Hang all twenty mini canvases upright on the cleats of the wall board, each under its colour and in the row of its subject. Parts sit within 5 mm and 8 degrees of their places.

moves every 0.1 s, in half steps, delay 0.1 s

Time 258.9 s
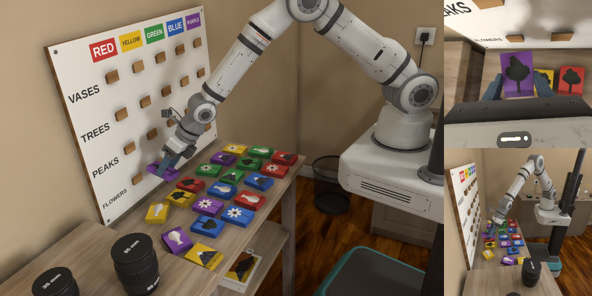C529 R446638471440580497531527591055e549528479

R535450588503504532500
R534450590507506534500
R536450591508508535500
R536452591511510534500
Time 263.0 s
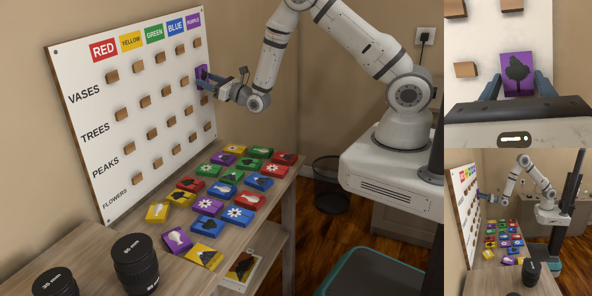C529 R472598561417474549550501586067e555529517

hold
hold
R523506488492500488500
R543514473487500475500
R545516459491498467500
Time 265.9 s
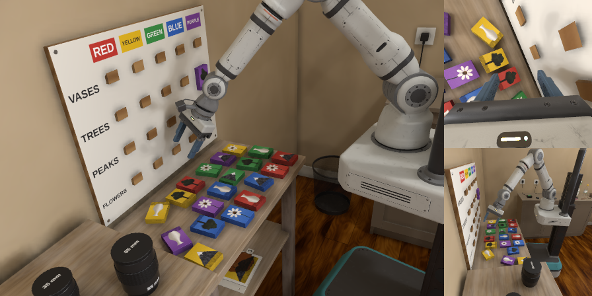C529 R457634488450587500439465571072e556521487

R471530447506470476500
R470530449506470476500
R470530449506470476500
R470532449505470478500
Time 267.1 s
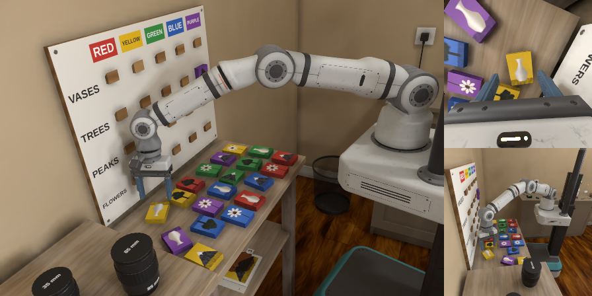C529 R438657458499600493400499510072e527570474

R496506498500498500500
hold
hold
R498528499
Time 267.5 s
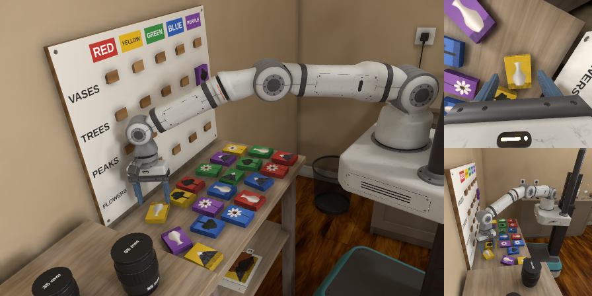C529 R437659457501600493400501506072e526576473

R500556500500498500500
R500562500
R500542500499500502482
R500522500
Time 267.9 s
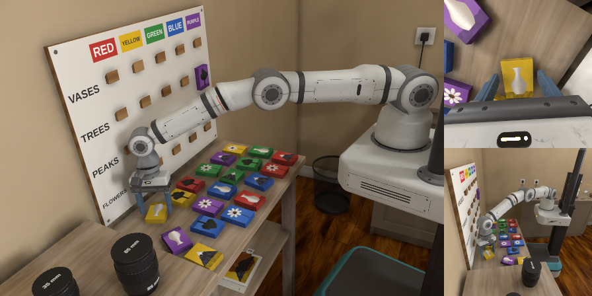C529 R437669457501600493400501505072e525582473

R500510500
R500504500
hold
hold
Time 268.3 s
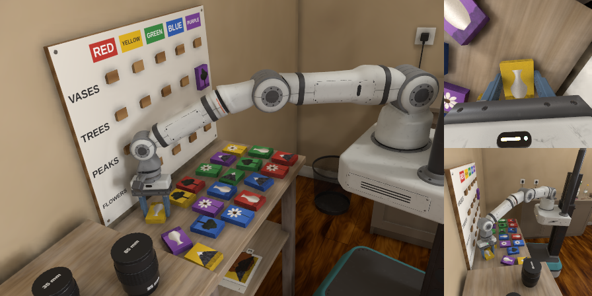C529 R437671457500600493400500505057e524584473

hold
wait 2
R501470498487500500500
R501440498473502501500
R498424504476514509500
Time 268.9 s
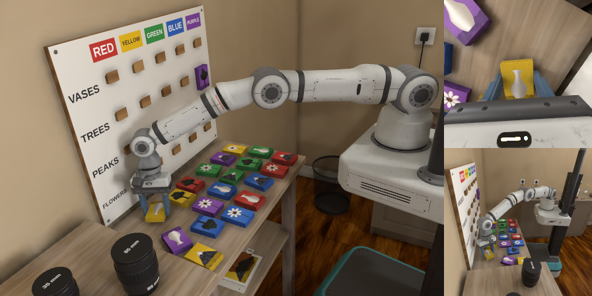C529 R437667457500599487400500506055e525582474

R501432507485526513500
R502436510490532517500
R502438514492532518500
R501440516492532518500
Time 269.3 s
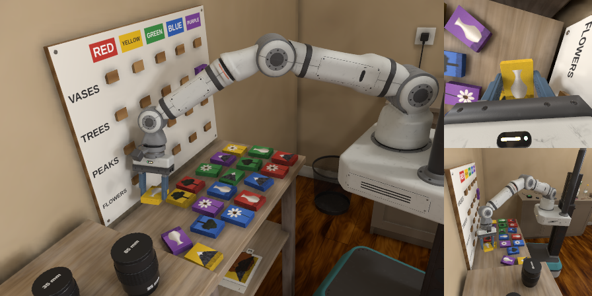C529 R437653459486596477403491524055e529562478

R500440513492532518500
R501442516492532518500
R503442517491532520500
R503444517493532521500
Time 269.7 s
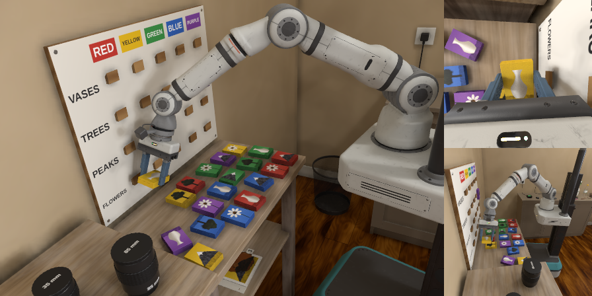C529 R437642461469592476412482544055e537545480

R501444516493532521500
R501444516492530523500
R502444519492530523500
R502442521492530523500
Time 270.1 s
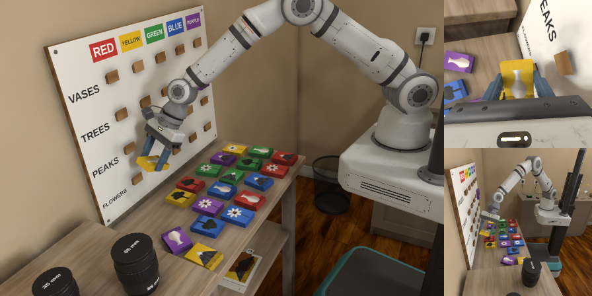C529 R437630465450584481429473565055e546532481

R502442519492528523500
R502444519492528523500
R504444520491528524500
R503444521491528524500
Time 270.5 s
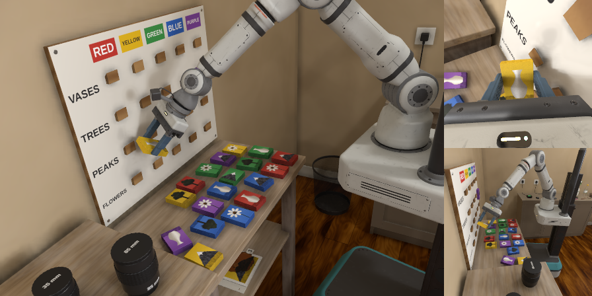C529 R438617470431572490453467582055e554523481

R503444521491528524500
R503442521492528527500
R504442520492526527500
R503442521490526526500
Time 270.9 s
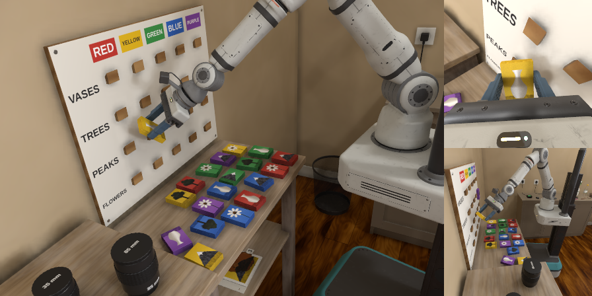C529 R438605474418557501478465591055e561517480

R503444521490526526500
R505444522492524527500
R505442522491524529500
R505442522491524529500
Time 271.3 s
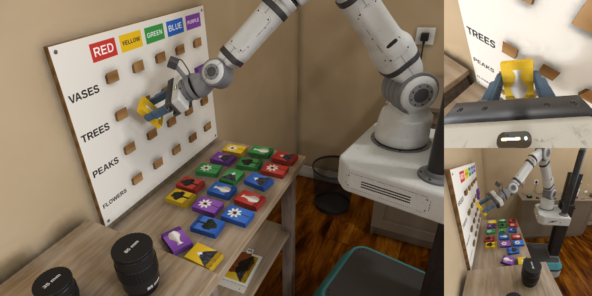C529 R439594478410543512498469595055e566513479

R505444522491524529500
R505442522493524530500
R505442522492524532500
R505444522492522532500
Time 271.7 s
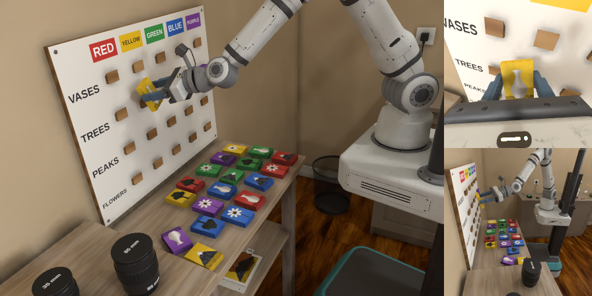C529 R440580484407522529524479595055e568511478

R504446524492522532500
R504448524492522532500
R503452523493520530500
R500460520495516526500
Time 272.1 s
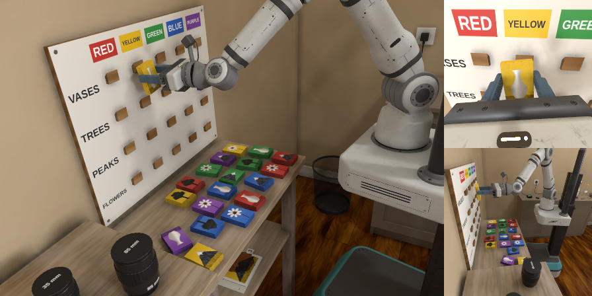C529 R441569489410503543543493590055e568512476

R497470516495512520500
R499484508498508510500
R499494502
hold
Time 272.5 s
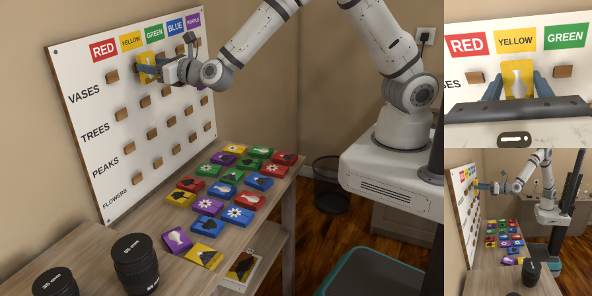C529 R441564492414494550550500587055e566513475

hold
R485500509
R470500517499500502500
R468504518
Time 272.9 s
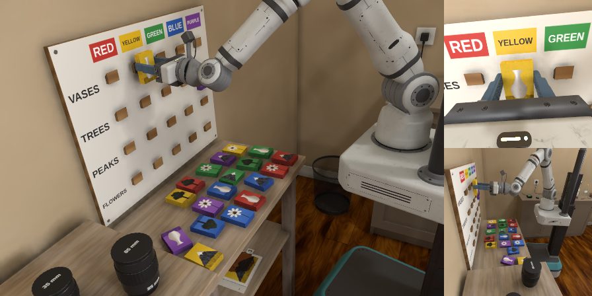C529 R439564493414494550550500586055e565514476

R476506513
R488514508
R494524504
R497520501
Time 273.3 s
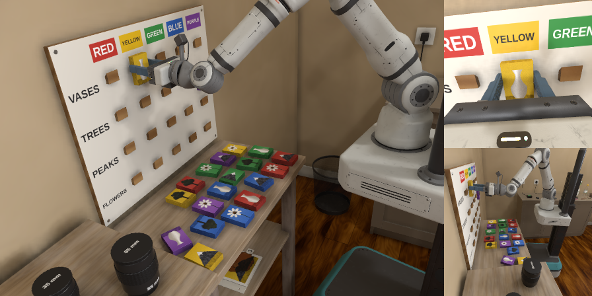C529 R434566495414493550550501586055e561517477

hold
R502500501
hold
R502500501500500500517
R501500498
hold
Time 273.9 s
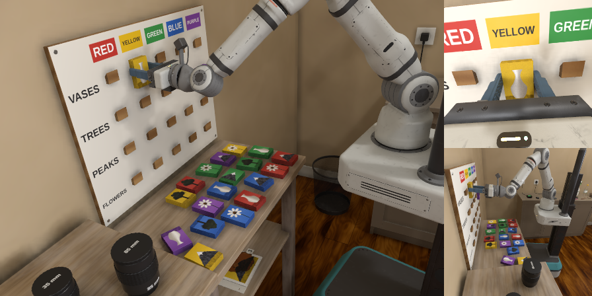C529 R434568496414493550550501587055e560518477

hold
hold
hold
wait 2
R524502487492500488500
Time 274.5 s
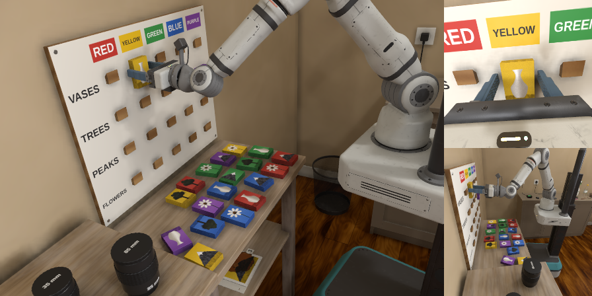C529 R434568495414493550550501587072e560518477

R547508475487498476500
R552522478486490472500
R539544491486480474500
R528562506484478473500
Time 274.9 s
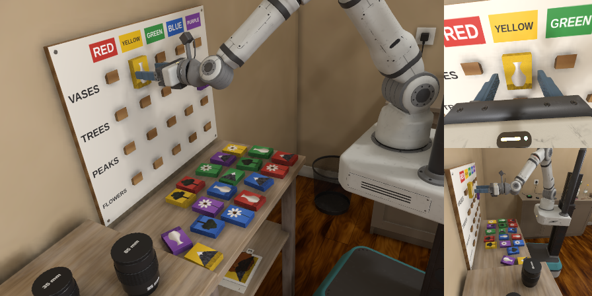C529 R442570491412508547547501588072e568512476

R525566512484480473500
R522568514484482473500
R519570517483484470500
R520572520481486469500
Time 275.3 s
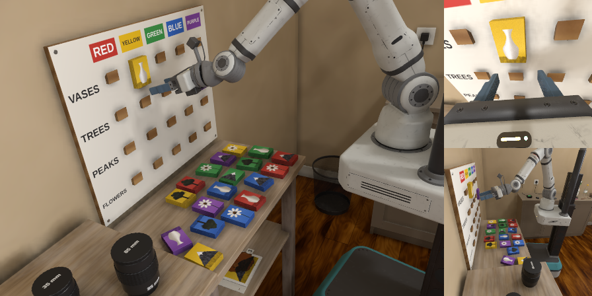C529 R447582493410527533535503593072e573509481

R520570518481488469500
R520572520481488469500
R519572522484490468500
R521572523484492467500
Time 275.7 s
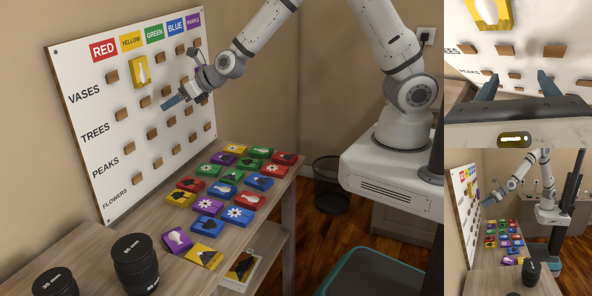C529 R451599497417553517526510596072e572509486

R519570522484494467500
R519570522484494467500
R521570523484494467500
R520570524487496466500
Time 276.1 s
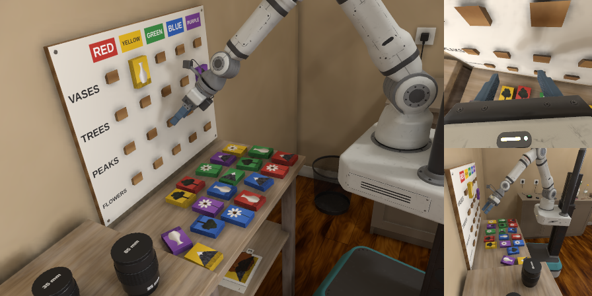C529 R455614502432573506524515596072e567512491

R520568524490498465500
R520568524492498464500
R521566523492498464500
R520566524492500464500
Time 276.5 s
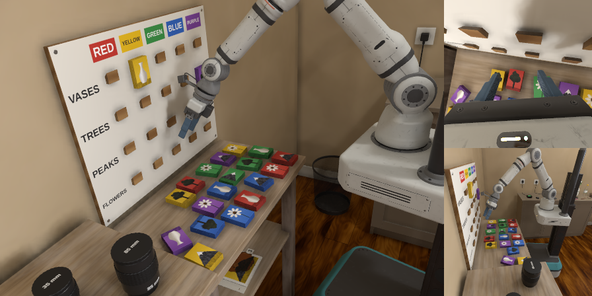C529 R460629507453588498526516595072e559519496

R520566524495500463500
R520566524497500463500
R520564524499500464500
R520564524501500463500
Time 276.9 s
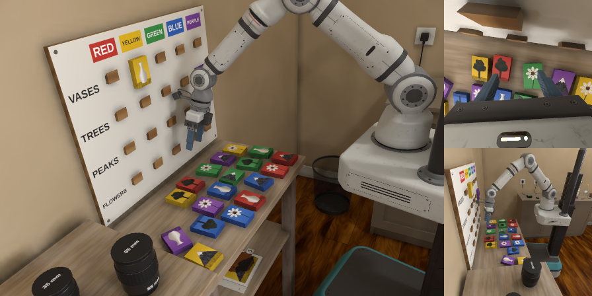C529 R464643512478597494529513595072e549529501

R518562524505502465500
R514552517504502471500
R510536511504500477500
R506518507503500488500
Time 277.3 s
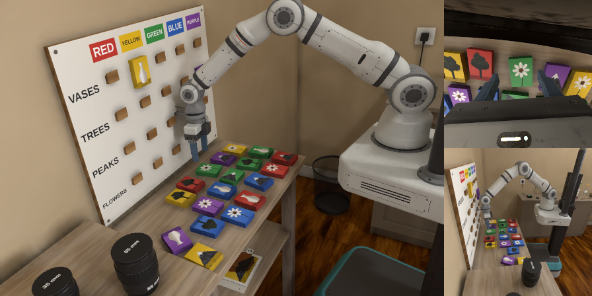C529 R468656517503600496532503595072e540543504

R502506501502500496500
hold
hold
R498532499
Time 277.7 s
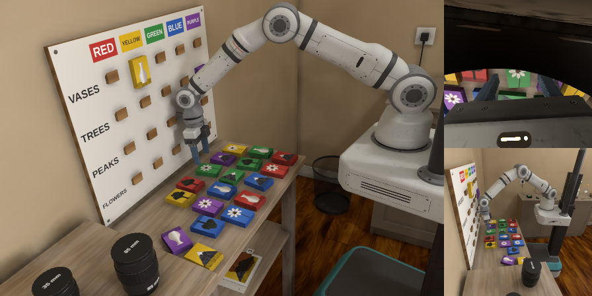C529 R469658518509600497532500595072e538546504

R498560499
R500562500500502500500
R500542500500502500482
R500522500
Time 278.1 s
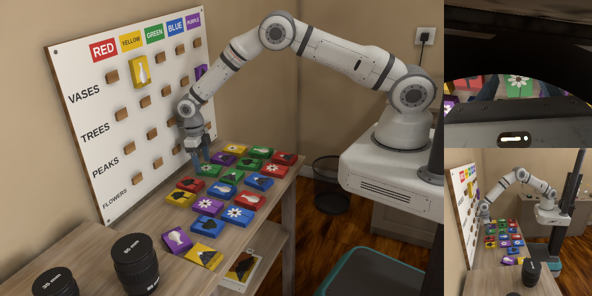C529 R468668518509600497533500595072e535552505

R500512500
hold
hold
hold
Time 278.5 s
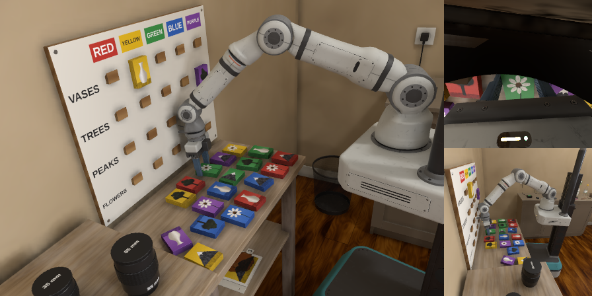C529 R468671518509600497533500594057e534554505

hold
hold
hold
R498468499505500513500
R498442499507500527500
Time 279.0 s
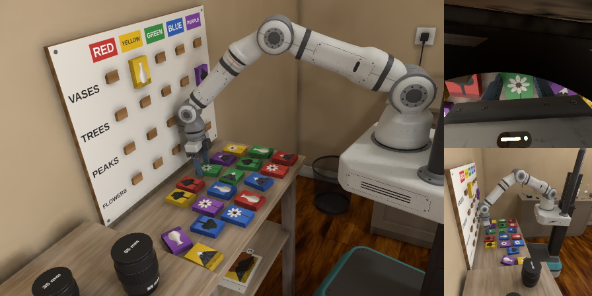C529 R468671518509600497533500594055e534554505

R495442498507502534500
R492468499502506534500
R486482496499506535500
R487480494501506536500
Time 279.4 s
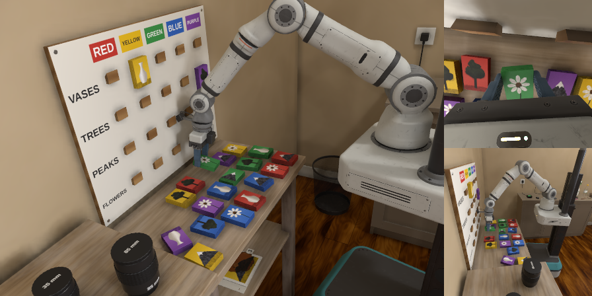C529 R467662517487599501535504594055e542540503

R487478494504508535500
R487482494507508534500
R487482494508506535500
R485480493508506535500
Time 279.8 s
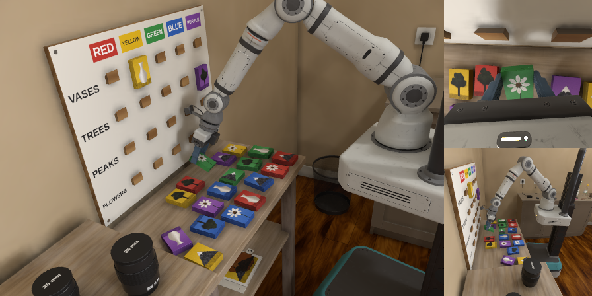C529 R464658516462592505538510592055e546533502

R485480493511508534500
R485480493512508532500
R487478494515508531500
R486478496516506532500
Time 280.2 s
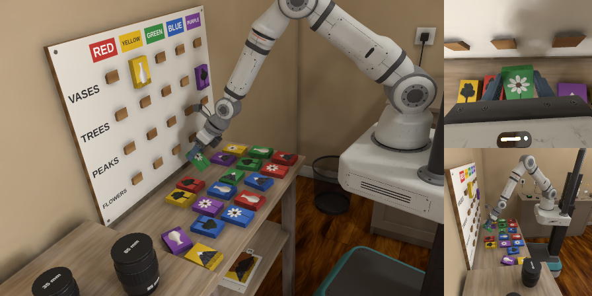C529 R461653515439578516540513591055e548530498

R486480496519506531500
R487480494519508531500
R489480495519508531500
R489480495520508529500
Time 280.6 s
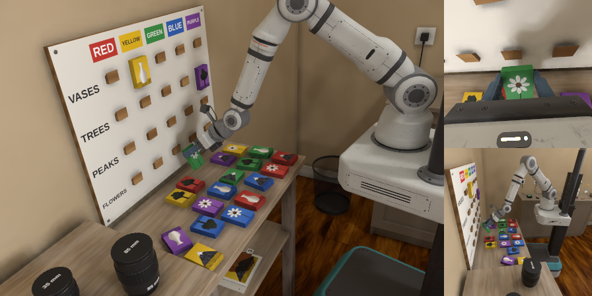C529 R458649514425559529542510590055e546532494

R488482497521508527500
R487480494522508528500
R488480497522508528500
R488480497522508525500
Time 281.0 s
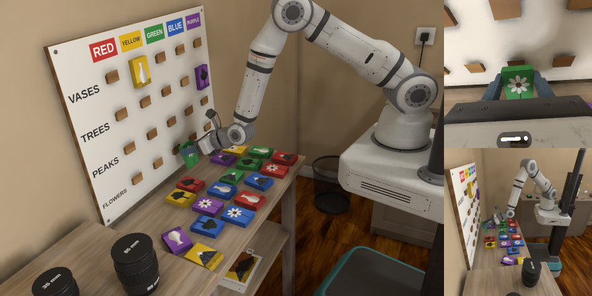C529 R456646513418541540545505589055e542537489

R491486500519508522500
R493492501514506517500
R497496503507504510500
R499498502503502503500
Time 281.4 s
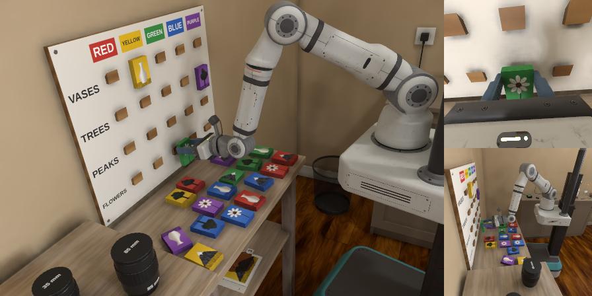C529 R453643513415520549550501587055e537543485

hold
hold
R485498509
R471498515
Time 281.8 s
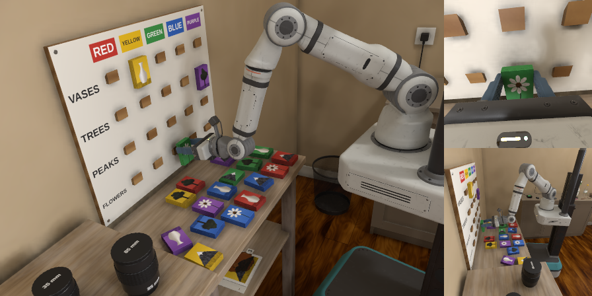C529 R453643513415519549550501586055e537544485

R470502517
R478508514
R485516509
R491524505
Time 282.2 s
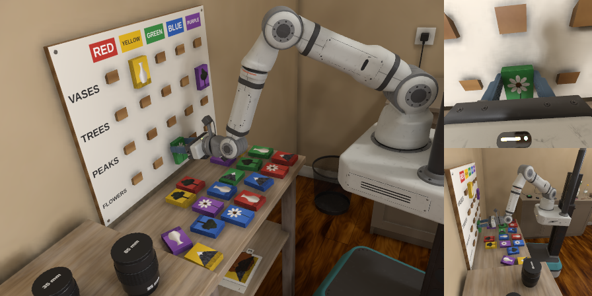C529 R447643517415519549550501586055e536547487

R496518500
hold
hold
R501500498500500500517
hold
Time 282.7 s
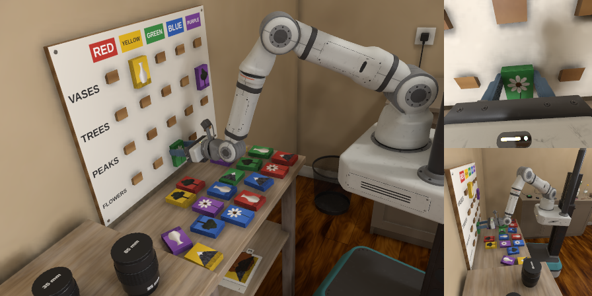C529 R446646517415519549551501586055e534550488

hold
hold
hold
hold
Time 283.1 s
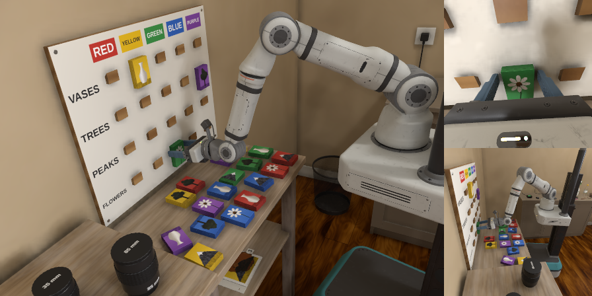C529 R447646517415519549551501586072e534550488

R524496487492500488500
R545492474488498477500
R543490464494490471500
R526500461502482468500
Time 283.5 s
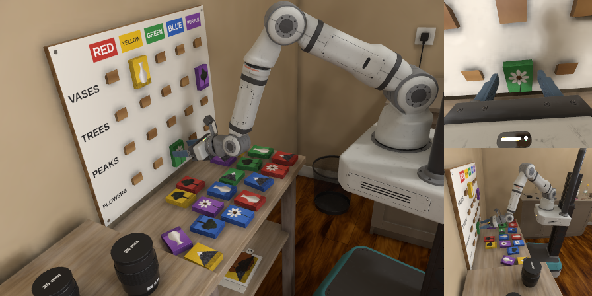C529 R453645513417531547549500587072e537544486

R515506458505478469500
R510506454509476471500
R506506452509474471500
R504504452508472473500
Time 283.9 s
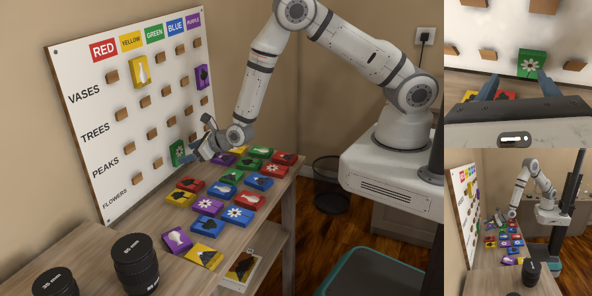C529 R455646505419545537535488593072e543535485

R504504453509472476500
R502504452511470476500
R502506452511470476500
R502506452508470477500
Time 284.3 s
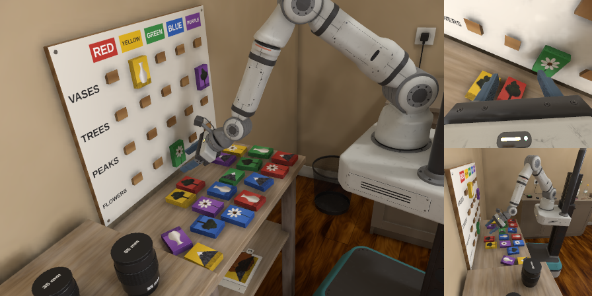C529 R456647494423560522508475597072e546531483

R502506452510470478500
R502506452512468479500
R501506454511468481500
R500504456508468482500
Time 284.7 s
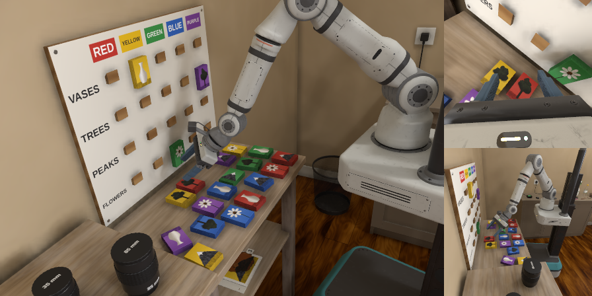C529 R457649483430570510482469593072e548529481

R501504454510468483500
R501504454510468483500
R501506454512466483500
R502506457512466483500
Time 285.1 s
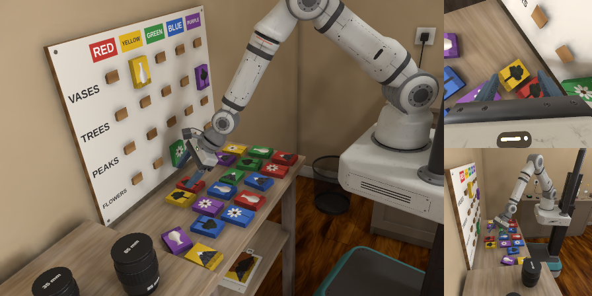C529 R457650475437578501459466585072e548529479

R502506457512466483500
R500504456511466485500
R500504456511466485500
R500504456511466485500
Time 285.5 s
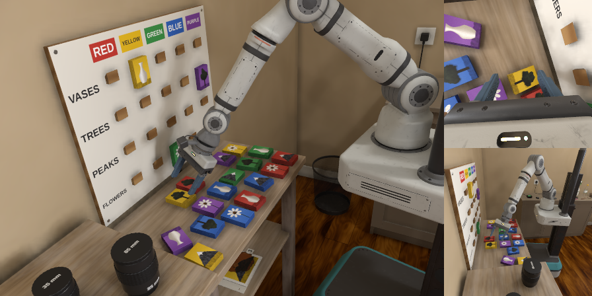C529 R457651466447585493436465568072e548530477

R499504458511466485500
R500506461510466487500
R500506461510466487500
R500506461510466487500
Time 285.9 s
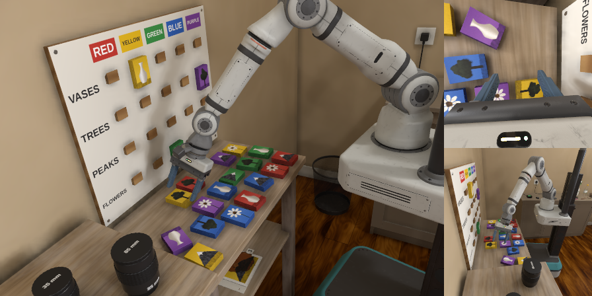C529 R457652456460591488415469543072e546532474

R501504459512464488500
R501504459511464490500
R500506461511466490500
R500506462509466489500
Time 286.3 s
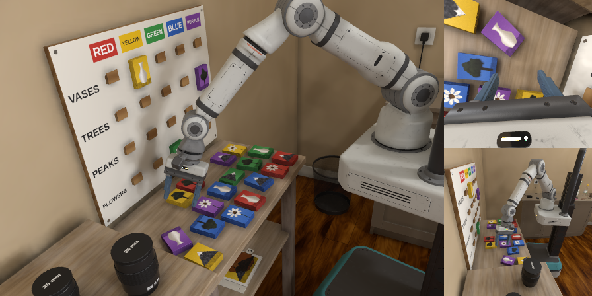C529 R458653448471595487406474520072e544536470

R500506462510464487500
R500504462512464488500
R500506462511466490500
R500506461511466490500
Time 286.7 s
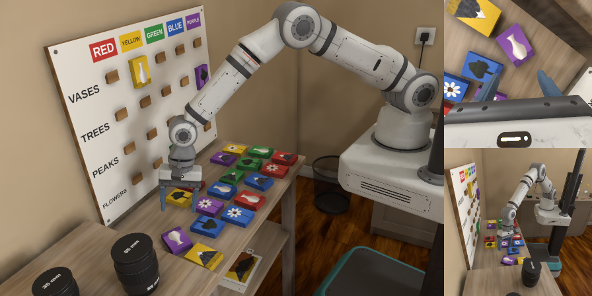C529 R457654439484598489402483490072e541542465

R500508462511464490500
R498508462511464490500
R497510463511464490500
R499512464509466489500
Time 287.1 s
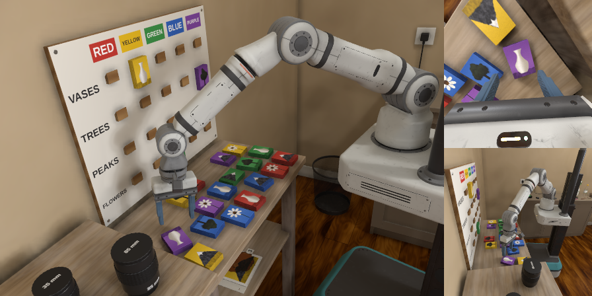C529 R457656432492600494406491466072e538549460

R500512471509472491500
R500510480507480494500
R501506489503488497500
R499502497501496498500
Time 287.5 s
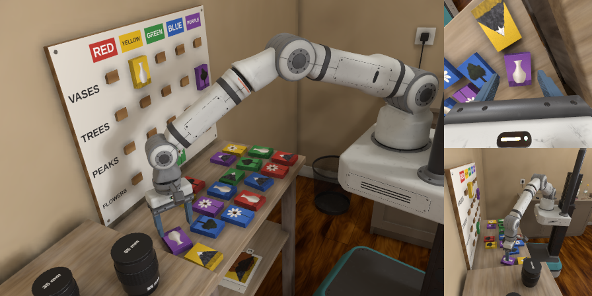C529 R457658426500600500416500446072e535558455

hold
hold
R500532500
R501562498500502500500
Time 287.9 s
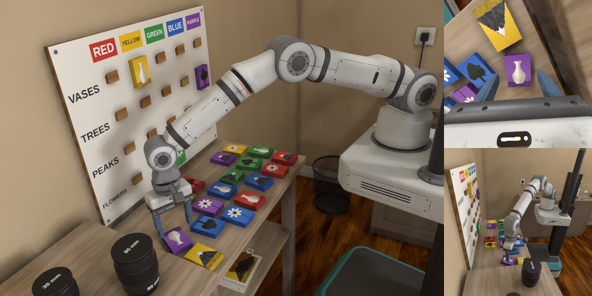C529 R457659426501600500416500445072e535559454

R501564498
R498540499500500500482
R502520501
R500512500
